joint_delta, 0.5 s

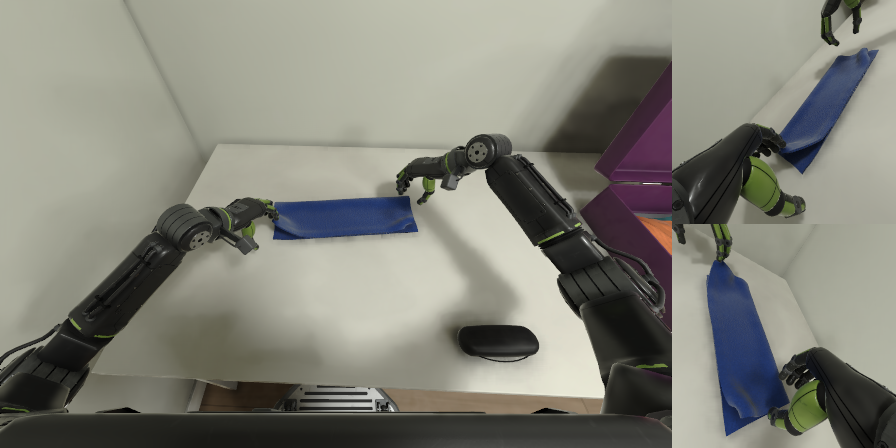R joints 50 38 -40 80 70 -67 -25, 584 -204 91, 4 3 -100, 67 74 5, 41, tips 15 19 124, 21 74 125, 4 75 125, -13 75 121, -27 77 109. L joints 18 43 -27 119 36 -63 17, 477 181 72, 17 -9 -98, -89 41 -19, 75, tips 15 -2 125, 21 -92 125, 4 -92 126, -13 -92 121, -28 -92 108. Torso joints 383. Base. Head 0 52. Camera 99 1 585, 61 0 -79, 0 -100 0

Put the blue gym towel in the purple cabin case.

R499501500501500500501499t500500500i500501500m500500500r500500500l500499499 L494495496514485491511501t500500500i500501500r500500500l499499500 B506508499 E499500
